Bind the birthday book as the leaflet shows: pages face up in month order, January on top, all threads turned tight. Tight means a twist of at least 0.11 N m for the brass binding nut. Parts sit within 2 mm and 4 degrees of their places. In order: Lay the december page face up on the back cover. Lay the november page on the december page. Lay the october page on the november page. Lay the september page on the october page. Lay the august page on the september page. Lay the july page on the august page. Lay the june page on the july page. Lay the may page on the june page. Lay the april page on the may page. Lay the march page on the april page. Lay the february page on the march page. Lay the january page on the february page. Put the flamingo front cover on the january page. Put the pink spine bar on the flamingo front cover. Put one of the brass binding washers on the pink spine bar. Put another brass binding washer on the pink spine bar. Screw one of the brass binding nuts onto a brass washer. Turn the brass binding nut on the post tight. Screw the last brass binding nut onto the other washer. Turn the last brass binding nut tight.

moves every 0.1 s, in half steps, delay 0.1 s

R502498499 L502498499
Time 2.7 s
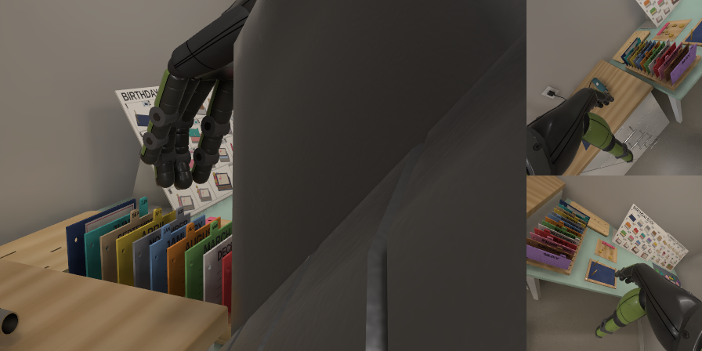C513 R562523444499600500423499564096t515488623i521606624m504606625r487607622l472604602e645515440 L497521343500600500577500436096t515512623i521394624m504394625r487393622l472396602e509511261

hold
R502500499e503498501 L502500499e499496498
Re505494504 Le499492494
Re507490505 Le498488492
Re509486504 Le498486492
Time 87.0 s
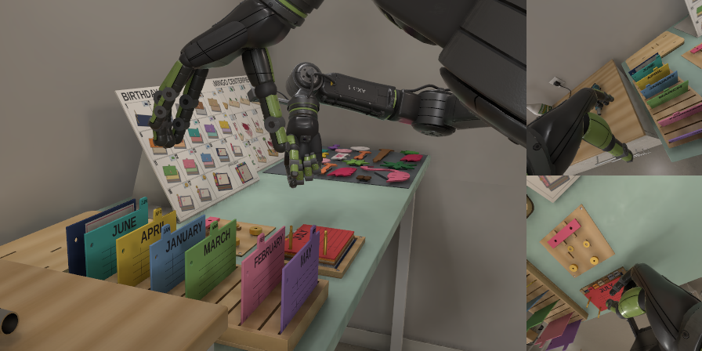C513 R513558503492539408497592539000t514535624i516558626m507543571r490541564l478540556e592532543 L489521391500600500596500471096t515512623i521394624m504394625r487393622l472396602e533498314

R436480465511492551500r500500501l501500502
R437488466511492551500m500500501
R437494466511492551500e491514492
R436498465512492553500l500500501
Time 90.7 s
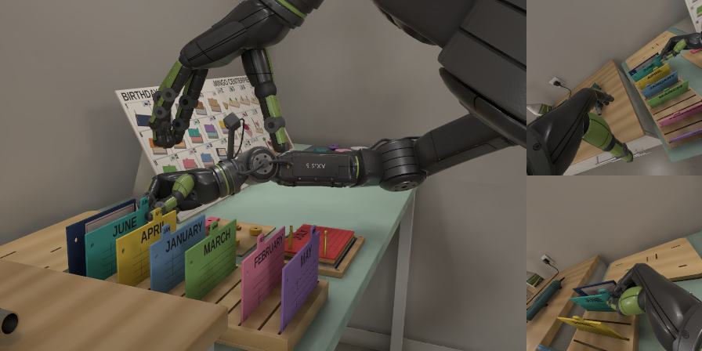C513 R453564462460534415409500542000t515539625i516552626m506544573r490540565l478539558e568554514 L489521391500600500596500471096t515512623i521394624m504394625r487393622l472396602e534498314

R504472503i505476488m500500497r500500497l501501498
R506460510m500500497l501501498
R510454522m500500497r500500497l500500498
R520448544m500500497l500500498
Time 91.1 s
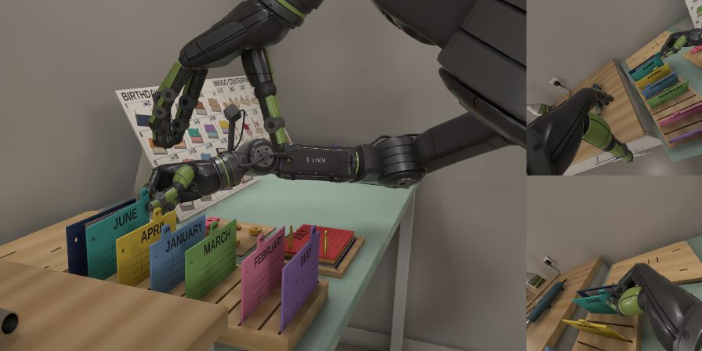C513 R454560462460534415409500542000t515540624i517551626m506544569r490540561l479540555e568553515 L489521391500600500596500471096t515512623i521394624m504394625r487393622l472396602e534498314

R531448567m500500497r500501497l500500498
R539448590
R545452603t505525489m500500497r500501498l500501498
R547462609499500498500
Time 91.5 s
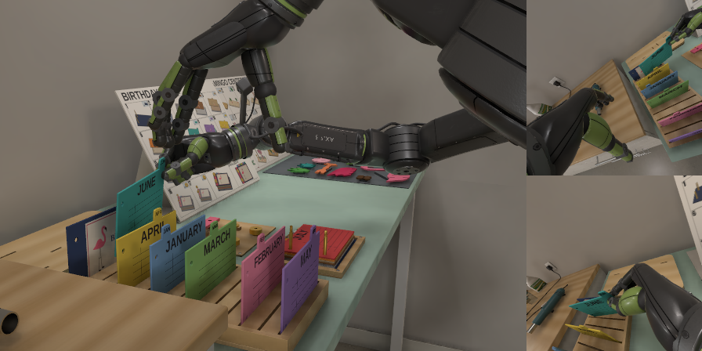C513 R459548477460534415410499543000t514540624i517551626m506544566r490541558l479540553e574548525 L489521391500600500596500471096t515512623i521394624m504394625r487393622l472396602e534498314

R550472605497500495500
R558484578492502477500m500501499r500501499l500501499
R563496543486502459500
R564502519484502452500
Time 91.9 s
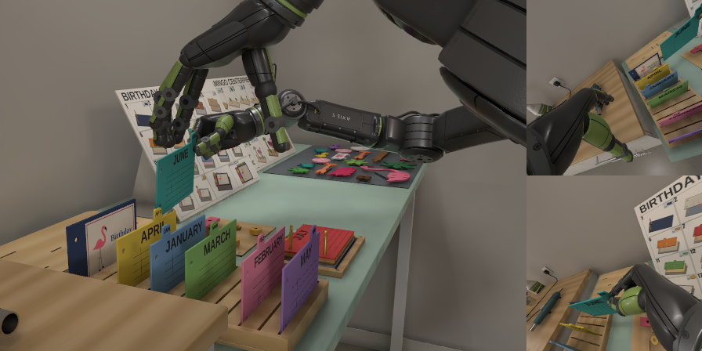C513 R470543498462535414410508543000t514540624i517551626m506544563r490541557l478541551e585543535 L489521391500600500596500471096t515512623i521394624m504394625r487393622l472396602e534498313

R561504507482504448500t505525488r499501499
R559506503482504448500
R558506504483502450500
R558508504482502448500
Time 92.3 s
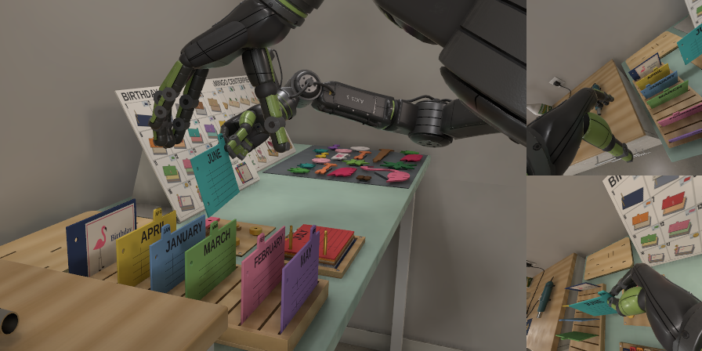C513 R484544500472535411421545542000t514540624i517552626m506545563r490543556l478542551e591536541 L489521391500600500596500471096t515512623i521394624m504394625r487393622l472396602e534498314

R559512503482502448500
R560514505482502448500
R558520504484502447500
R558526504484504447500
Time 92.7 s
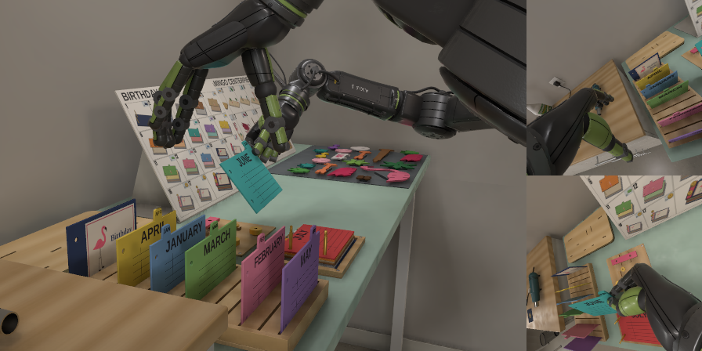C513 R497546501483531406446576535000t514540624i517552626m506545563r490543556l478542551e594533543 L489521391500600500596500471096t515512623i521394624m504394625r487393622l472396602e533498314

R559528503482504448500
R559530503482502448500
R559532503482502448500
R555530504484502452500
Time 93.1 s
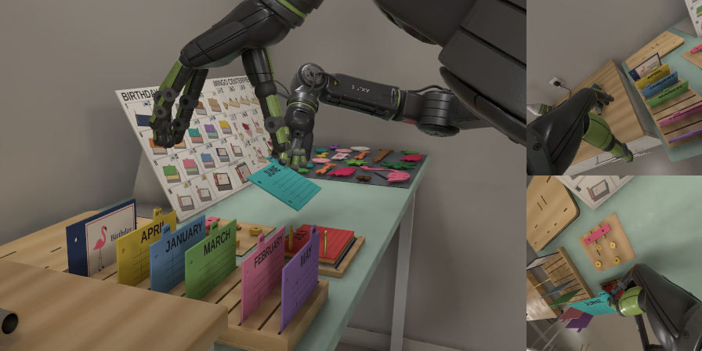C513 R510552502491523403480595525000t514540624i517552626m506545563r490543556l478542551e595532544 L489521391500600500596500471096t515512623i521394624m504394625r487393622l472396602e533498314

R550528504487502457500
R542528501489502465500
R532526500490500474500
R518524499494500485500
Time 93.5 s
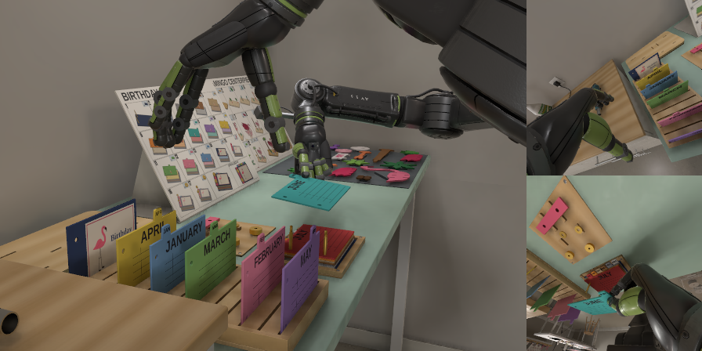C513 R521559503495515401512598514000t514540624i517552626m506545563r490543556l478542551e597534544 L489521391500600500596500471096t515512623i521394624m504394625r487393622l472396602e533498314

R506524499t506524489
R502516499
R502508499
hold
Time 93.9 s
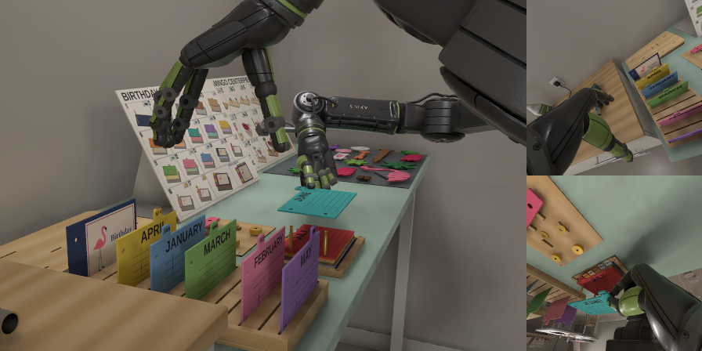C513 R523564503495512401519598511000t515540624i517552626m506545563r490543556l478542551e597535544 L489521391500600500596500471096t515512623i521394624m504394625r487393622l472396602e533498314

hold
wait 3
R501498497
hold
R501498497
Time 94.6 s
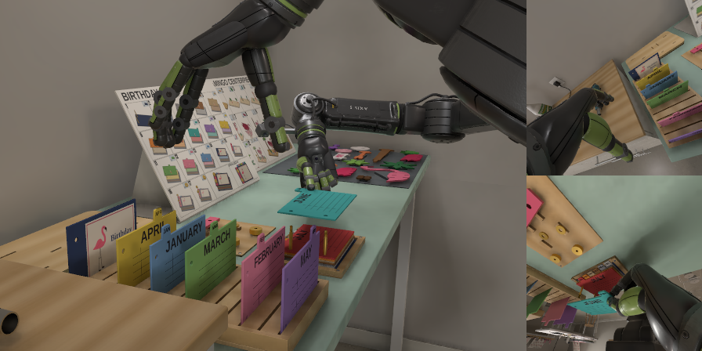C513 R523564503495513401519598512000t515540624i517552626m506545563r490543556l478542551e597536543 L489521391500600500596500471096t515512623i521394624m504394625r487393622l472396602e533498314

hold
hold
R502502499502500499500
R503506498503498498500
R503512498
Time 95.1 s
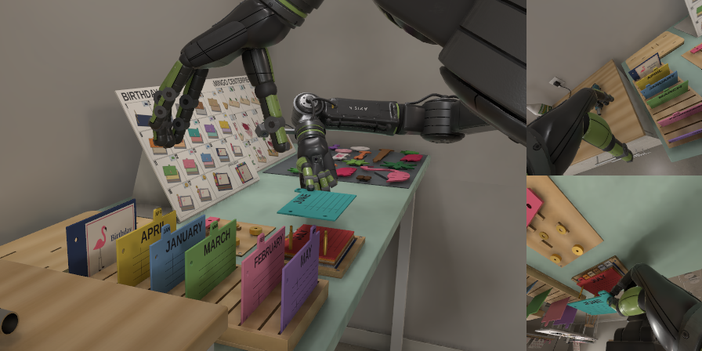C513 R523564503496513401519597512000t515540624i517552626m506545563r490543556l478542551e597536543 L489521391500600500596500471096t515512623i521394624m504394625r487393622l472396602e533498314

R502516499
R502518499
R502518499
R500520500
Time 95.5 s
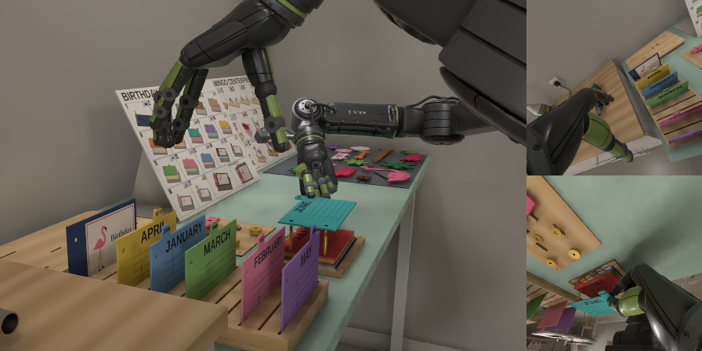C513 R523568502497514401520597513000t515540624i517552626m506545563r490543556l478542551e597537543 L489521391500600500596500471096t515512623i521394624m504394625r487393622l472396602e533498314

R500520500
R503520496
R503516496
R503510498
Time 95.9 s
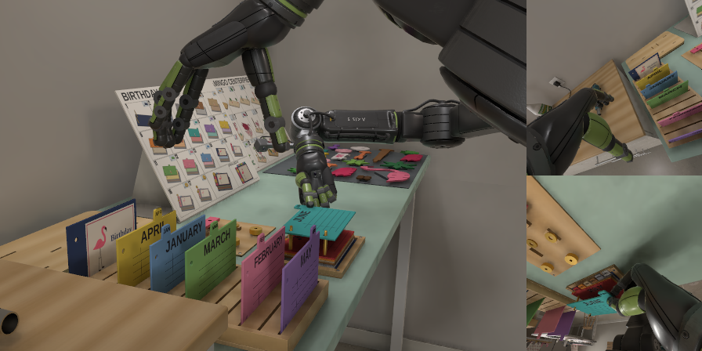C513 R523572503496514401519597513000t515540624i517552626m506545563r490543556l478542551e597539542 L489521391500600500596500471096t515512623i521394624m504394625r487393622l472396602e533498314

hold
hold
hold
R501498497505500497500t507525489i505476489
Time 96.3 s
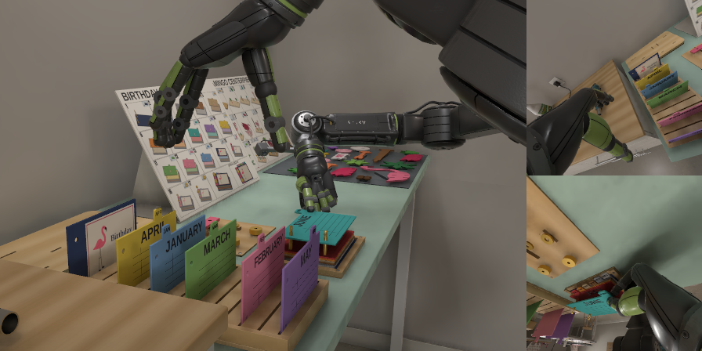C513 R523575502497514401519597513000t515540624i517552626m506545563r490543556l478542551e597539542 L489521391500600500596500471096t515512623i521394624m504394625r487393622l472396602e533498314

R499498498510500497500
R499496498511500496500
R501496497513500495500
R501498497511500496500
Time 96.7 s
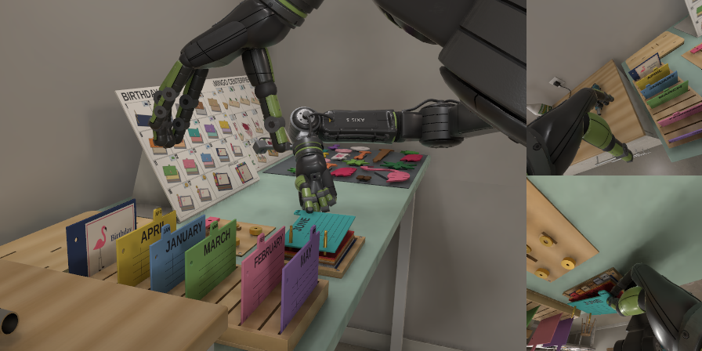C513 R523575502497520402522596519000t515540624i517552626m506545563r490543556l478542551e596538542 L489521391500600500596500471096t515512623i521394624m504394625r487393622l472396602e533498314

R501498497510500497500t505519492i504481492
Rt502507498i501494498
Rt500499500i500501500
Rt500497500i499503500
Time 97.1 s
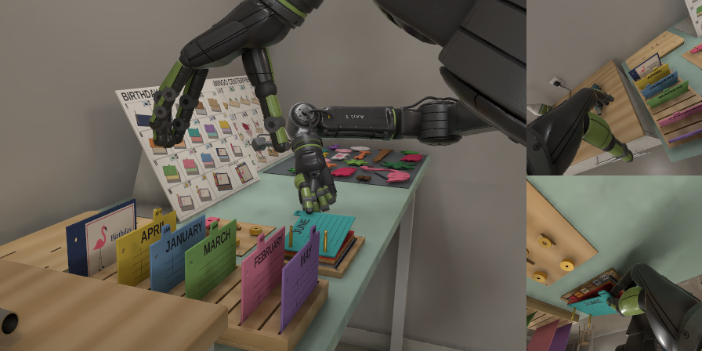C513 R523575502497527404524594525000t515540624i516552626m506545563r490543556l478542551e595537542 L489521391500600500596500471096t515512623i521394624m504394625r487393622l472396602e533498314

Rt500495500i499504500
Rt500494500i499507499m500499505r500500503l500498504
Rt500497500i499505499m500499504r500499503l500499503
Rt501500500i500502500m500499508r500498507l501498506
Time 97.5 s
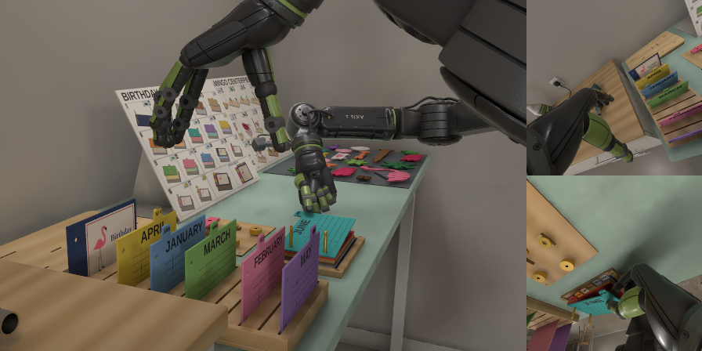C513 R523575502497526404524594525002t514534624i516558625m506544566r490542557l478541552e595537542 L489521391500600500596500471096t515512623i521394624m504394625r487393622l472396602e533498314

Rm500500505r500499503l501500503
R503498501503500498500t500501500m500501504r500500502l500500503
R505498504510500497500m500500502r500500502l500500502
R504498507515500494500m500500502
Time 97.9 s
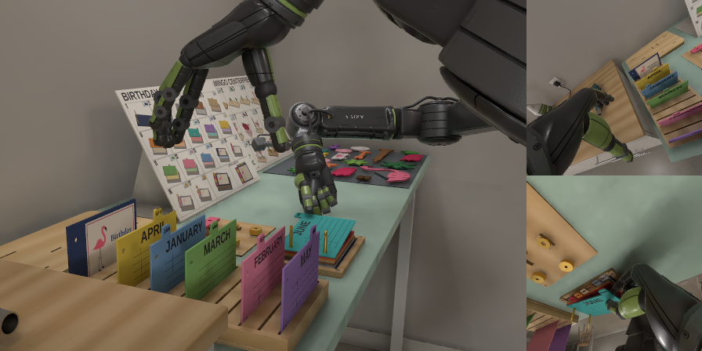C513 R523575502498528404525593527002t515535624i516559626m506544572r490541562l478540557e595537542 L489521391500600500596500471096t515512623i521394624m504394625r487393622l472396602e533498314

R504496511518500492500m500500502r500500502
R505490518515500494500r500500502l501500501
R508482523510500497500m500500501
R510458522506500499500
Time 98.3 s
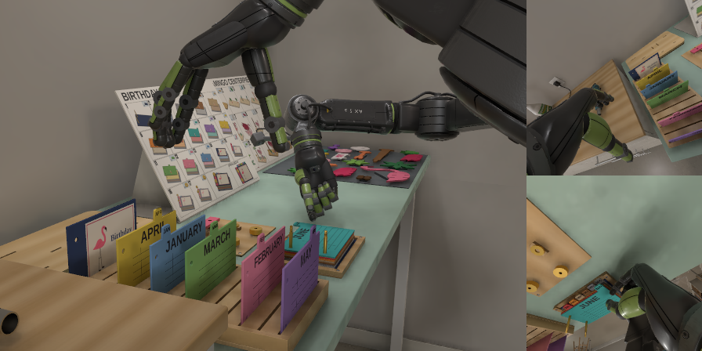C513 R524575505499538408529589536002t515535624i516559626m506544574r490541564l478540558e593534542 L489521391500600500596500471096t515512623i521394624m504394625r487393622l472396602e533498314

R509438511504498503500r500499501l500499501
R507432487503496517500
R506438462505492534500
R506452449508490543500
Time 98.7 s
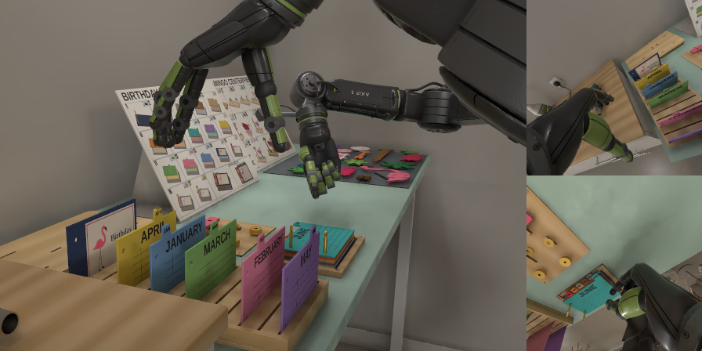C513 R525563506497542409521589540001t515535624i516559626m506544574r490540566l478539560e596530544 L489521391500600500596500471096t515512623i521394624m504394625r487393622l472396602e533498314

R504466442509488548500
R505474440509488552500e545488514
R507476439509488552500e544488512
R507482439508488551500e536498507
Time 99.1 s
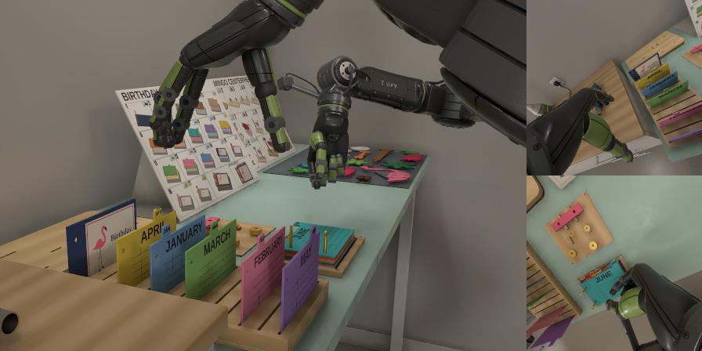C513 R526556493489546412485587548001t515535624i516559626m506544574r490540566l478539560e605528547 L489521391500600500596500471096t515512623i521394624m504394625r487393622l472396602e533498314

R505488440508490551500
R505494440509490552500
R507498439509490552500
R507500439510488550500
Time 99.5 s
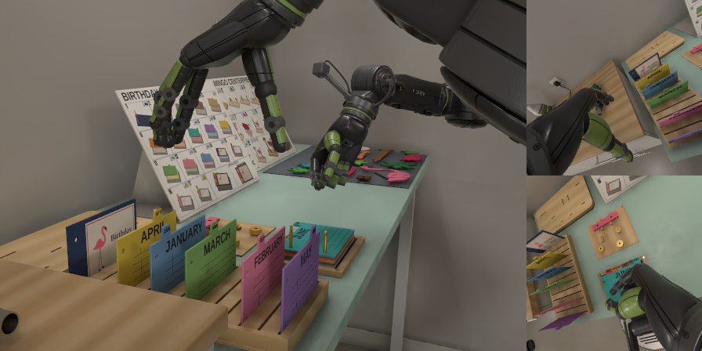C513 R526554480479547414450570551001t515535624i516559626m506544574r490540566l478539560e612528549 L489521391500600500596500471096t515512623i521394624m504394625r487393622l472396602e533498314

R507500439510488550500
R507500439508490551500
R505500440508490551500
R500500443509488552500
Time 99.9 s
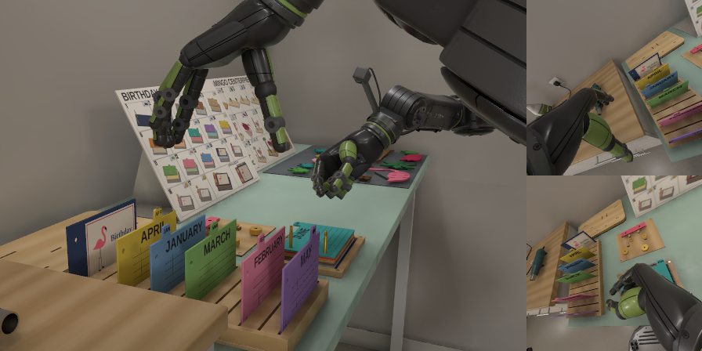C513 R527554468470544415426546550001t515535624i516559626m506544574r490540566l478539560e614532548 L489521391500600500596500471096t515512623i521394624m504394625r487393622l472396602e533498314

R495500443508488551500
R498504448506492540500
R501508453505496529500e490570471
R502508455504496523500e504602450
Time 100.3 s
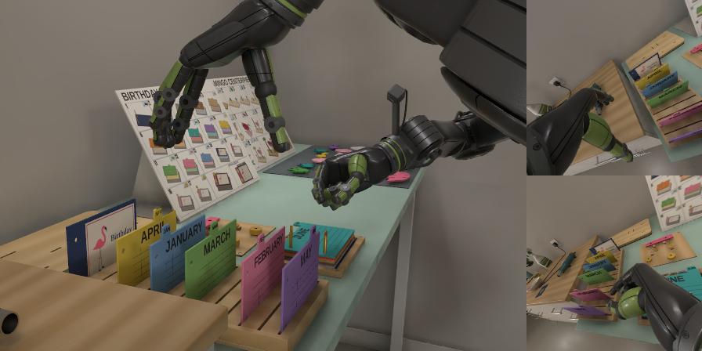C513 R526555456463538415412515544001t515535624i516559626m506544574r490540566l478539560e612544544 L489521391500600500596500471096t515512623i521394624m504394625r487393622l472396602e533498314

R499512457504496519500e519634420
R488524454502500512500e520642392
R481530451502500508500e515626379
R485526458e510588400
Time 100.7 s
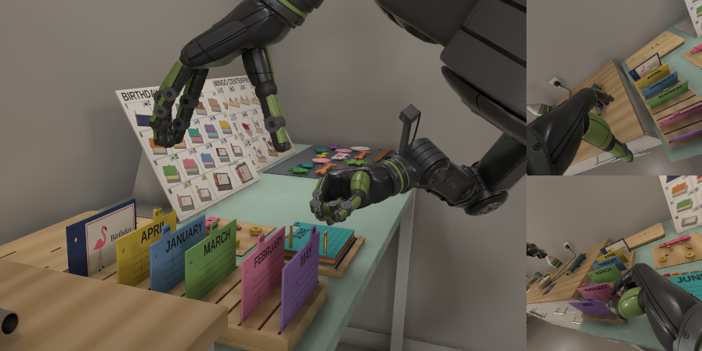C513 R524559444461534415409500542001t515535624i516559626m506544574r490540566l478539560e614570528 L489521391500600500596500471096t515512623i521394624m504394625r487393622l472396602e533498314

R491518473e508550433
R496508489e506526462
Re504514479
hold
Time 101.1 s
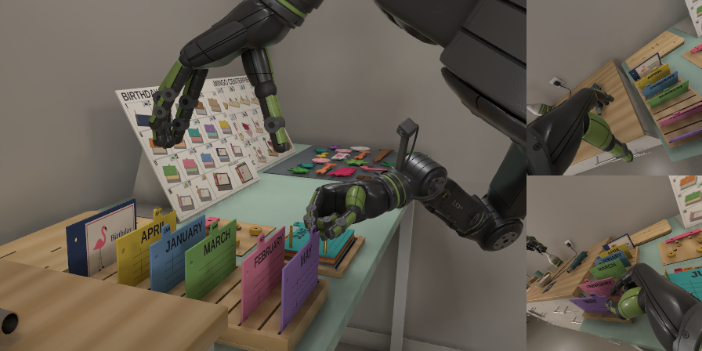C513 R522563439460535415409499542001t515535624i516559626m506544574r490540566l478539560e616583512 L489521391500600500596500471096t515512623i521394624m504394625r487393622l472396602e533498314

hold
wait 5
R500500496
R499502489497500499500
R497504486e499516470
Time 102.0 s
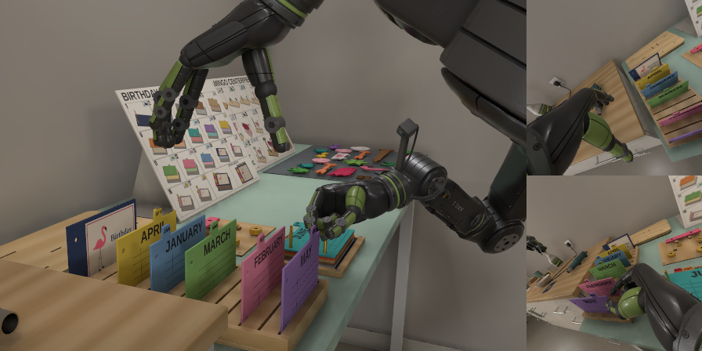C513 R522563439460535415409499542001t515535624i516559626m506544574r490540566l478539560e616584511 L489521391500600500596500471096t515512623i521394624m504394625r487393622l472396602e533498314

R496506484e502520460
R495504487e503518464
R498502492t500504500i500494500e501512474
R500500496
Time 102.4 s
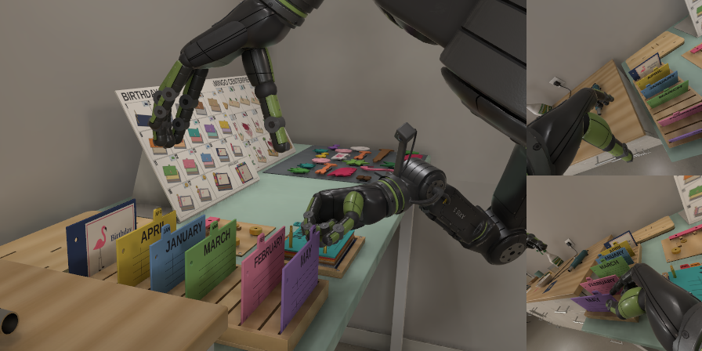C513 R520564436461534415409500542001t515535624i516559626m506544574r490540566l478539560e616588504 L489521391500600500596500471096t515512623i521394624m504394625r487393622l472396602e533498314

Rt500504500i501493499
R501498502t500504500
Rt501504499i501494498
Rt502513495i503486495m500500498r500501498l501501498
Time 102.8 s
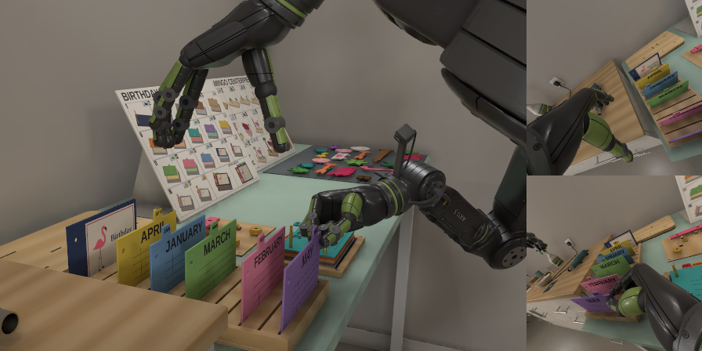C513 R520564435461534415409500542000t515538625i516553626m506544574r490540566l478539560e616588502 L489521391500600500596500471096t515512623i521394624m504394625r487393622l472396602e533498314

Rt503522490i505477489m500500497r500500497
Rt503524489i505475488m500500497l501501497
R503496501t502524489i504475487m500500497r500500497
R503486501t503524489i505476488m500500497r500500497l501500498
R502472503m500500497l500500498
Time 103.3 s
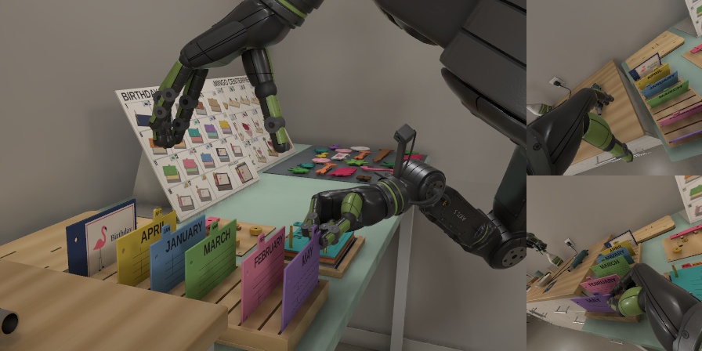C513 R520564435460534415409500542000t515540624i517551625m506544571r490540563l479540557e616588502 L489521391500600500596500471096t515512623i521394624m504394625r487393622l472396602e533498314

R505462509m500500497r500500497l500500498
R508454518
R512450546m500500497r500501497l500501498
R518448573
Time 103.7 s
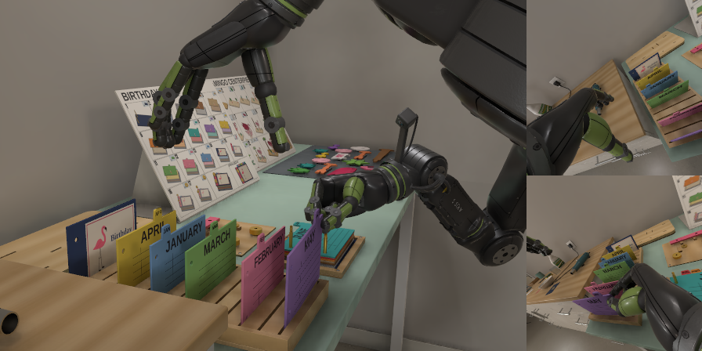C513 R521557437460534415409500542000t515540624i517552625m506544567r490540559l479540554e612587504 L489521391500600500596500471096t515512623i521394624m504394625r487393622l472396602e533498314

R518450598i505475488m500500497r500501498l500501498
R517454612
R529464617499500498500e580416597
R544474611497500495500t505523490m500501499r500501499l500501499
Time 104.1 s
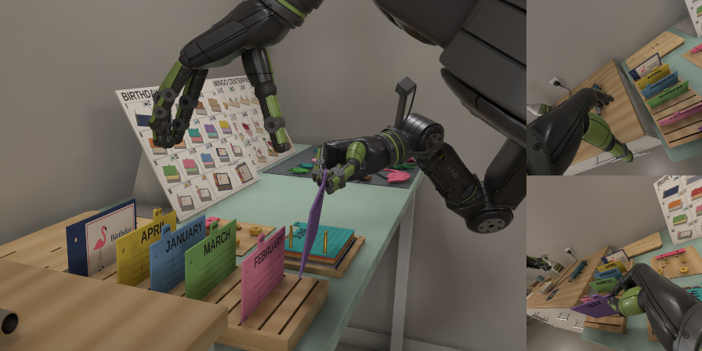C513 R524547456460534415409500542000t514540623i517552626m506544564r490541557l478541552e617575524 L489521391500600500596500471096t515512623i521394624m504394625r487393622l472396602e533498314

R544484586492502477500
R532494557486504459500
R511502540482504453500
R494506533483502450500
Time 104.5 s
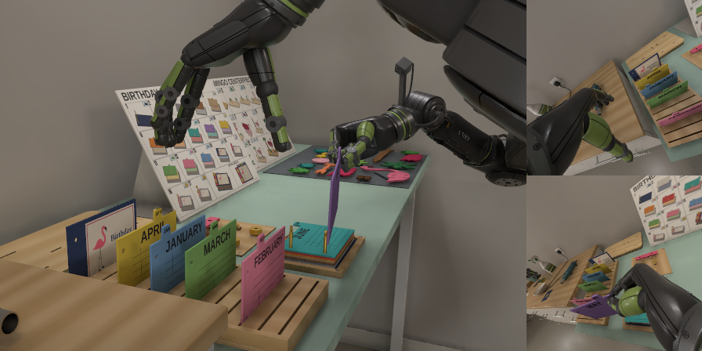C513 R532543474463535414411512543000t514540624i517552626m506545563r490542556l478542551e633555539 L490521391500600500596500471096t515512623i521394624m504394625r487393622l472396602e533498314

R485508534482502448500
R485508534482504448500
R486510533482504448500
R488510532483502450500
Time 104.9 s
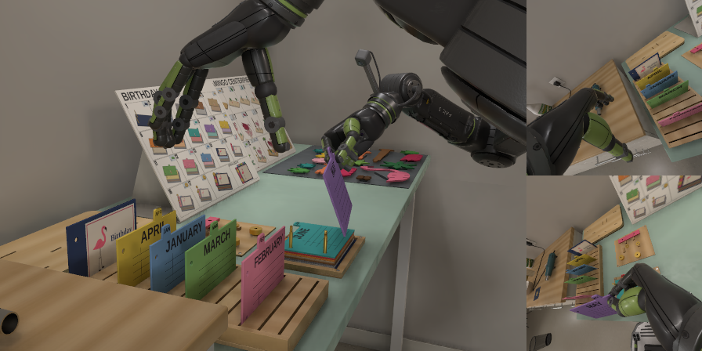C513 R531545483475535409427554541000t514540624i517552626m506545563r490542556l478542551e625548543 L489521391500600500596500471096t515512623i521394624m504394625r487393622l472396602e533498314

R487514530483502450500
R488520532485504449500
R488524532486504451500
R488528532483502450500t506523490r500501499
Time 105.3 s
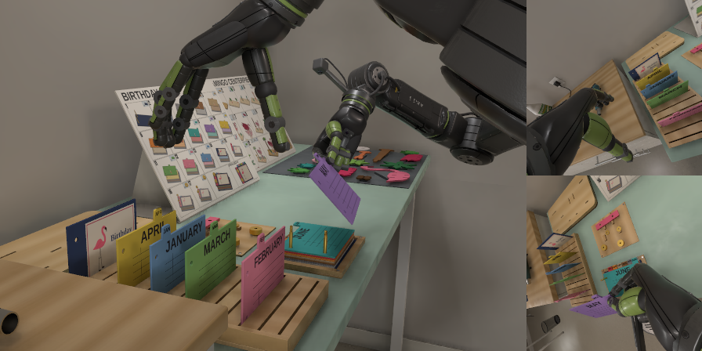C513 R528548490485530406455583533000t514540624i517552626m506545563r490542556l478542551e614546544 L489521391500600500596500471096t515512623i521394624m504394625r487393622l472396602e533498314

R487530530483502450500
R487530530483504450500
R489528529485504453500
R491526526487502457500e459488493
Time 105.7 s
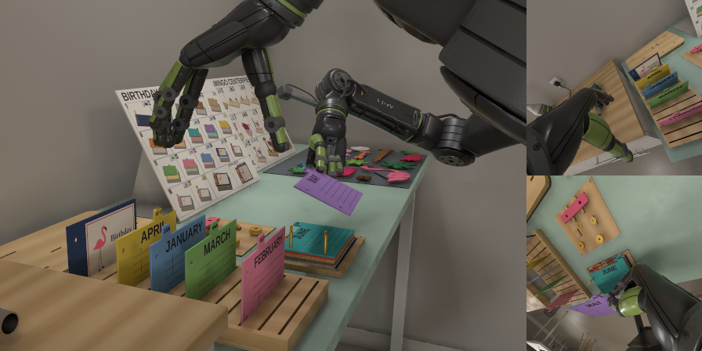C513 R525554497493521402490597521000t514540624i517551626m506545563r490543555l478542551e603547541 L489521391500600500596500471096t515512623i521394624m504394625r487393622l472396602e533498314

R493524520489502465500e469480499
R495524516492502474500e479482500
R499526510497500486500
R501524502
